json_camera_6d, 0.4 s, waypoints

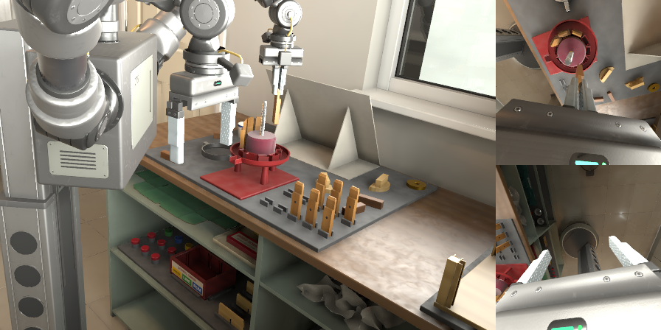R -73 -31 780, -7 92 38, -59 27 -76, 110. L 83 -210 1352, -7 92 38, 97 -2 24, 5. Base. Camera 598, 8 -92 -38
{"right": {"position": [-0.073, -0.031, 0.780], "rotation": [0.805, 0.277, -0.524, -0.589, 0.266, -0.763], "gripper": 0.110}, "left": {"position": [0.083, -0.210, 1.352], "rotation": [-0.234, -0.381, 0.894, 0.970, -0.025, 0.243], "gripper": 0.005}, "base": [0.000, 0.000, 0.000]}

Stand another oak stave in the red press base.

{"right": {"position": [-0.073, -0.031, 0.780], "rotation": [0.805, 0.277, -0.524, -0.588, 0.266, -0.764], "gripper": 0.110}, "left": {"position": [0.077, -0.236, 1.401], "rotation": [-0.817, -0.270, 0.510, 0.573, -0.272, 0.773], "gripper": 0.000}, "base": [0.000, 0.000, 0.000]}
